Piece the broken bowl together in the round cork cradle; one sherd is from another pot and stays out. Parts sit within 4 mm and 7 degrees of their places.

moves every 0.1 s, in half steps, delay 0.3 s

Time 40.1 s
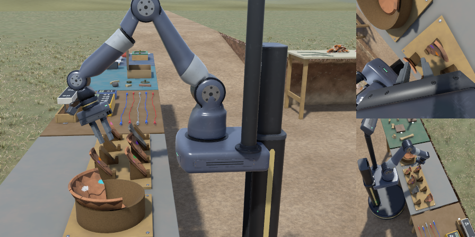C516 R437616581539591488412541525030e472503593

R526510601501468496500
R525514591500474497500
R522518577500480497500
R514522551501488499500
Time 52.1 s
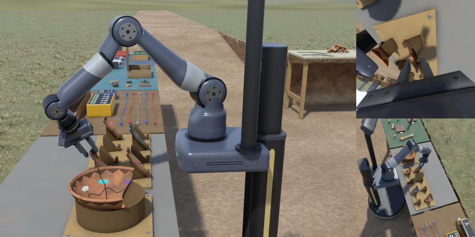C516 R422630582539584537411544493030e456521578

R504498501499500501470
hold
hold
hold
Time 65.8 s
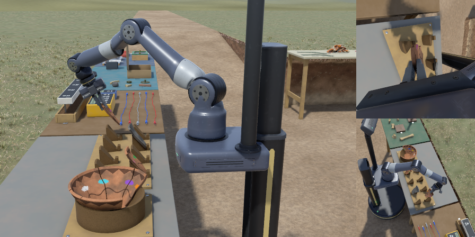C516 R417611676543590509588456519008e460523635

R534482394499450499500
R535486396500450500500
R536492397500452500500
R536494397499452499500
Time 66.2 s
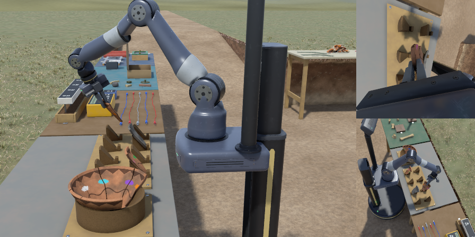C516 R424604653537590524575456549008e470506618

R536496397499450499500
R536498397499450499500
R536498400500450500500
R538498401500450500500
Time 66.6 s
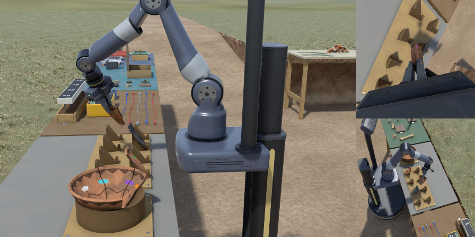C516 R431602630525590536552456573008e481496604

R539498403499450499500
R538498404499452499500
R536498406497452500500
R536498406497450500500
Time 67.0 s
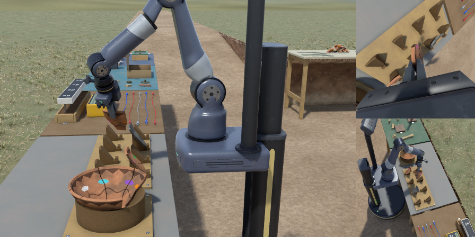C516 R440602608509589544520455587008e493491594

R538500407499450499500
R538500407499452499500
R536498408500452500500
R535498410500450500500
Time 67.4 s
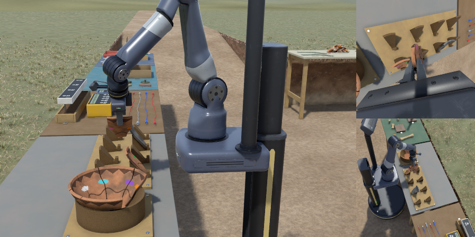C516 R448602587493590543485456589008e503488588

R533500411499450499500
R533500411499450499500
R532498413499450499500
R532498413499450499500
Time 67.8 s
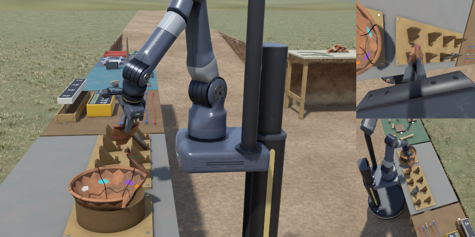C516 R456602566477590538453456577008e510487584

R531500414500452500500
R531502414500450500500
R529510415499450499500
R528522417499450499500
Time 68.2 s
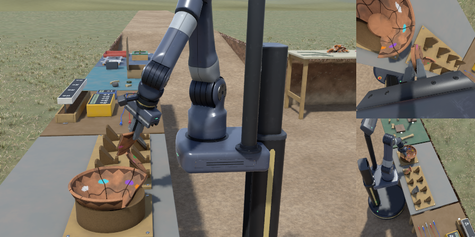C516 R464602547465590526428456553008e514488580

R525542422499452499500
R522562431497456500500
R516574453497468500500
R510574476500482500500
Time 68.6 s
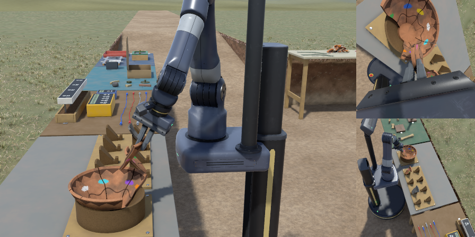C516 R471605528458590512413456523008e516489573

R503558492500492500500
R500538497
R500518503
R500504503500500500500
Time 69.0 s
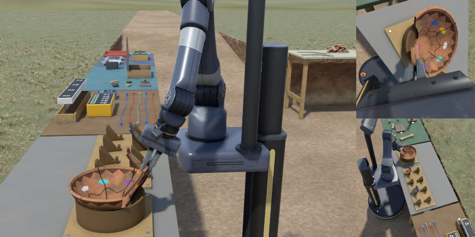C516 R474620517456590501410456501008e513495559

hold
hold
hold
hold
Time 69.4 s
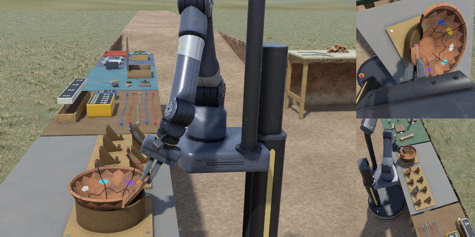C516 R474625517456590500410456500008e512498554

R499498504
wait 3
R500500503
R503504503
R503508503499500501500
R501508501
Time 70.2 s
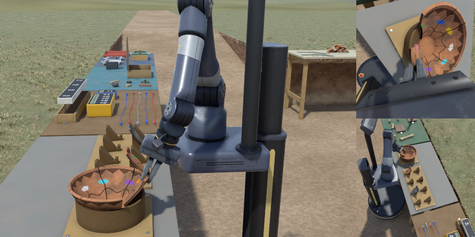C516 R474625517456590500410456500008e512498554

R499508501
R499508501
R500508503
R501508504
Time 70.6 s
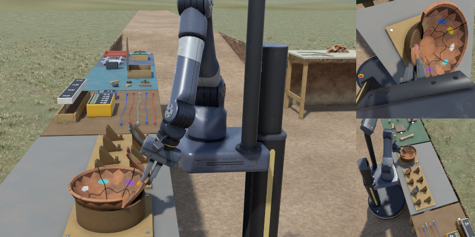C516 R474627517456590500410456500008e511499553

R500508506
R500510506
R501508504
R500506503
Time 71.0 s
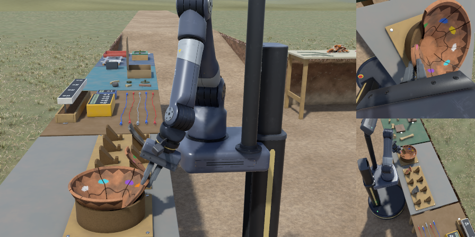C516 R474629517456590500410456500008e511500551

R500504503500500500522
hold
hold
hold
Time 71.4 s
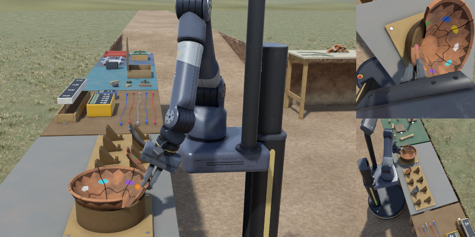C516 R474631518456590500410456500008e510501550

hold
hold
hold
hold
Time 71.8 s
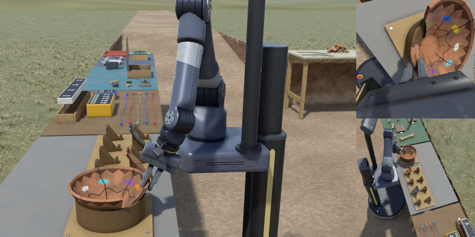C516 R474631518456590500410456500018e510501549

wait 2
R504484501
R511466503
R511444509500500497500
R505430520500500492500
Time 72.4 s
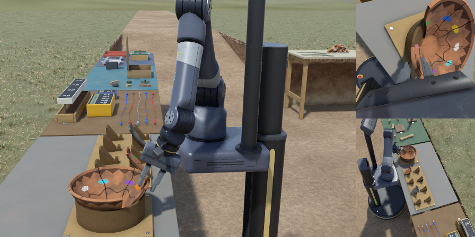C516 R474631518456590500410456500030e510501550

R490430544500498483500
R475438566502498473500
R465454582503498466500
R460466587503498463500
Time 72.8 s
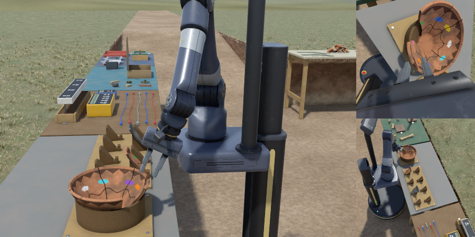C516 R476618521460592500408460500030e513495560

R460476590502498465500
R461484592503496466500
R461490594503496466500
R459498596502496465500
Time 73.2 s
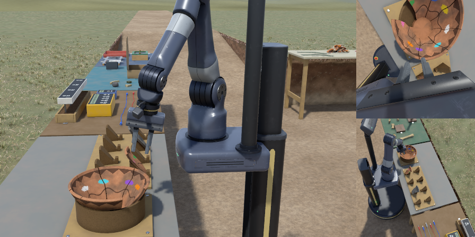C516 R468609539485599501401485498030e512488580

R459504593502496465500
R459512593503496463500
R461522592505496465500
R464534589503496466500
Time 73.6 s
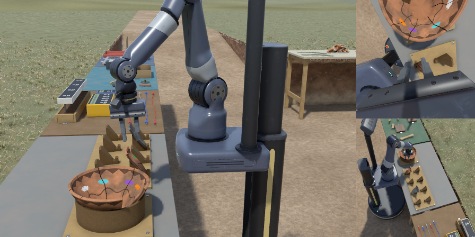C516 R459607558511599501401511495030e505488587

R474546573503498472500
R482554556502498479500
R493548532502498487500
R500534514
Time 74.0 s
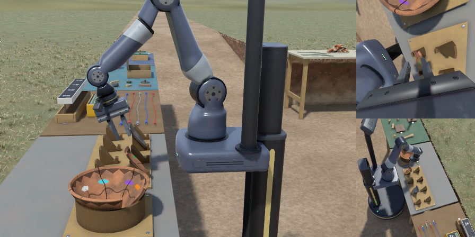C516 R451613577536593502407536493030e487494589

R503518503
hold
R501500501
hold
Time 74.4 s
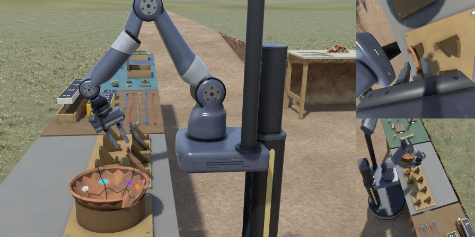C516 R449622583544590503410544493030e473502591

R503502503
R508514503
R516528502500498500500
R518534502
R518532502
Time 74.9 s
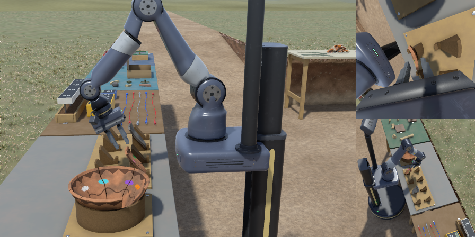C516 R449622583543590503410543493030e473502590

R513526502
R510518502
hold
hold
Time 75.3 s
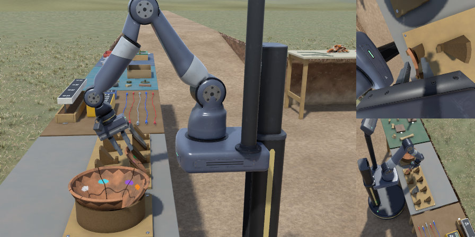C516 R453629583543590504410544492030e470505589

hold
R501500501500500500469
hold
hold
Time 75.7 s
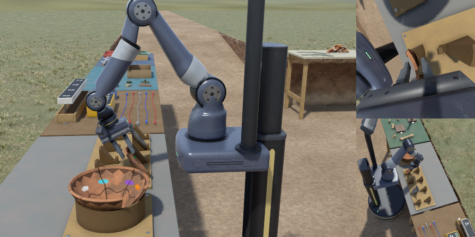C516 R454632584543590504410544492030e469506589

hold
R500498500
hold
hold
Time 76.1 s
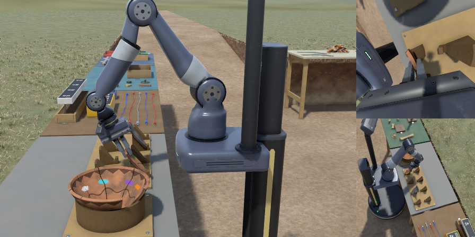C516 R454632584544590504410544492008e468506589

hold
R500482500
R500464500
R501440493500494500500
R502424482499484499500
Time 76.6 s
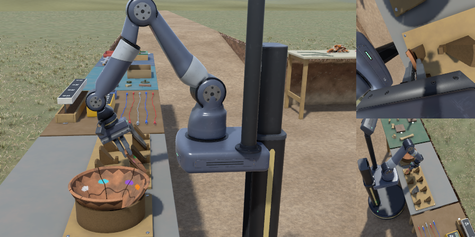C516 R454631583544590504410544492007e468506589

R503426463499470499500
R505438448500458500500
R505452434500452500500
R508464431500450500500
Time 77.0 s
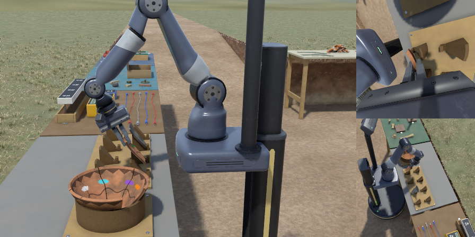C516 R454618580543590507411543484007e477500589

R506472429500450500500
R508476428499450499500
R509482427499450499500
R511486425500450500500
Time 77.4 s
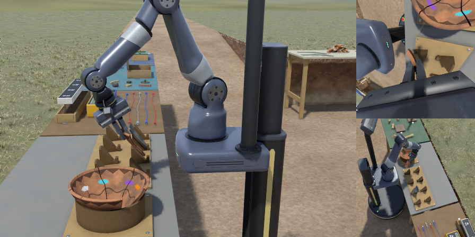C516 R455608566537590523423543454007e486496581

R509488427500452500500
R511490428499452499500
R512494429499450499500
R513494428500450500500
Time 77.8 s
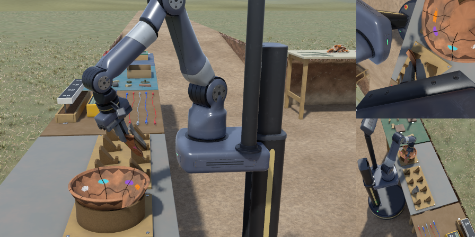C516 R457605549526590535446544428007e490497571

R512496432500452500500
R512496432500450500500
R513500434500450500500
R513502434499450499500
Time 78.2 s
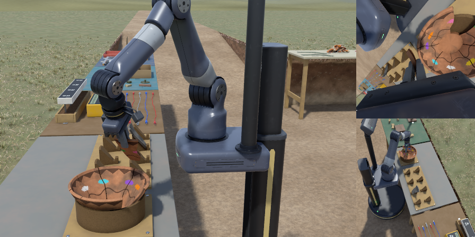C516 R460603533511590543476544413007e494499562

R513506436499452499500
R512512438499452501500
R512520441499450501500
R512530446500450500500
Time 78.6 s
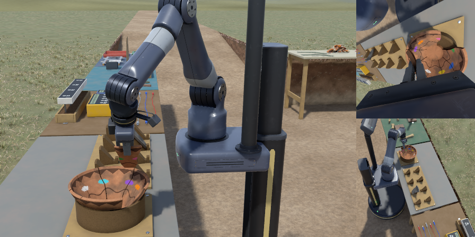C516 R462604518495590544511544411007e498502553

R510540456500452500500
R510548465499452499500
R509556477499460499500
R507560487500468500500
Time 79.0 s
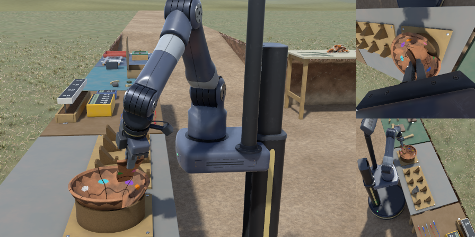C516 R465609505479590539542544421007e503506546

R506552494500480500500
R503534497
R501516501
hold
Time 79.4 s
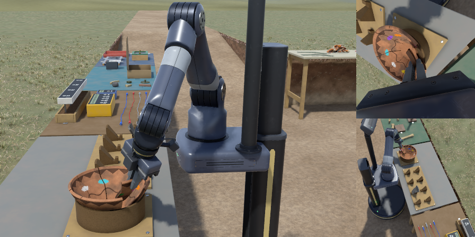C516 R467622500469590532563544436007e505511540

R500498503
hold
R501498501500498500500
R501502499
R501504499
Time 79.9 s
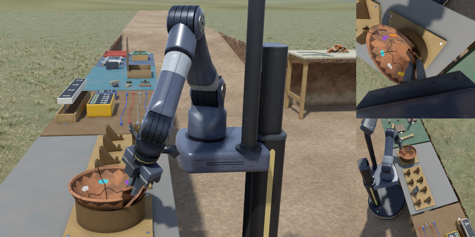C516 R467625500469590531564544437007e504513538

R501506499499500501500
R500508500
R499508501
R500508503
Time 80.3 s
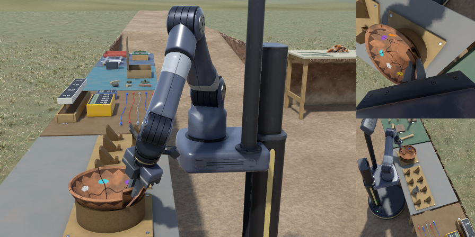C516 R467626499469590531564544437007e504513537

R501508501
R501510501
R500508503
R500508503
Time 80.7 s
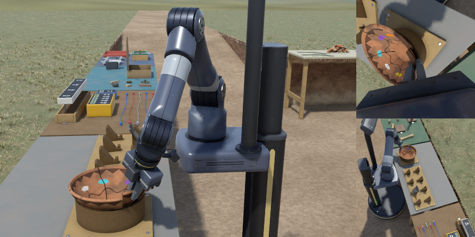C516 R467628499468590530564544437007e504514536

R501506501
R501506501500500500523
hold
hold
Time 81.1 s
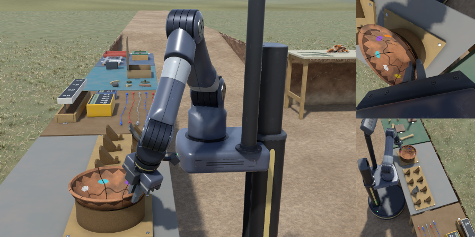C516 R467631499468590530564544437007e504516535

hold
hold
hold
R503486497
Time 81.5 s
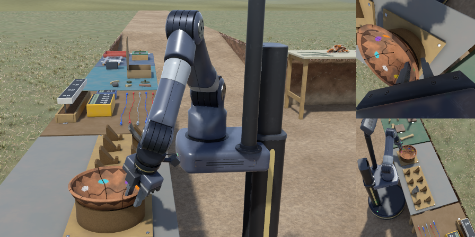C516 R467631499468590530564544437030e504516535

R506470494
R506450497499500499500
R501434501494500494500
R490422510487500487500
R483418520483500483500
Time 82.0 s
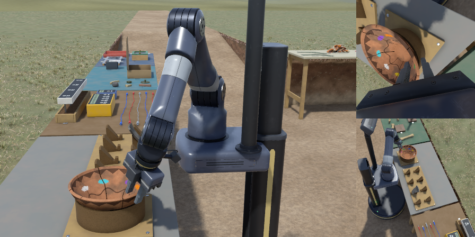C516 R468627498468590530564544437030e504515536

R480424522483500483500
R481438521486500486500
R483454517492500491500
R489468514496500496500
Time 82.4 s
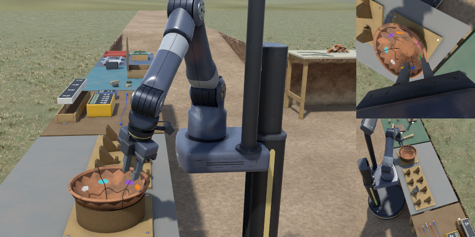C516 R465610501477595521568531433030e505504548

R496484507
hold
hold
hold
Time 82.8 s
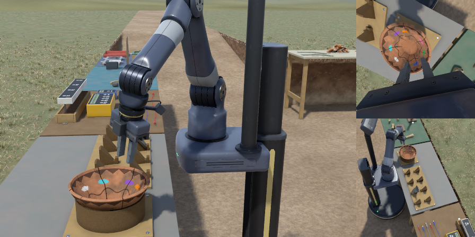C516 R462601504483597515570523432030e504498557

hold
hold
hold
hold
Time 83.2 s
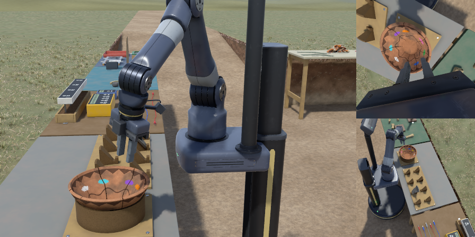C516 R462601504483597515570523432030e504498557

hold
hold
hold
hold
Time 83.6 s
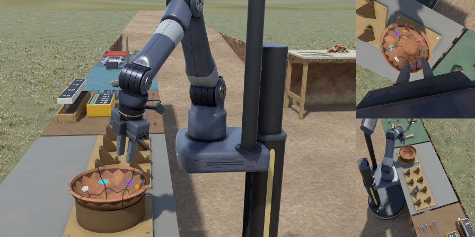C516 R462601504483597515570523432030e504498557

done
